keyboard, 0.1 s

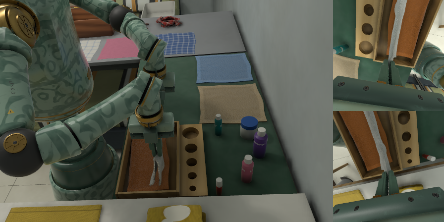R -89 605 574, 1 100 1, 100 -1 -5, 4. L -85 608 774, -1 100 0, -100 -1 6, 4. Base. Camera 1537, -7 63 78, 99 10 0

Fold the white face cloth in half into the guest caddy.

R> d4 r10 s2 x3 L> d5 r9 x3
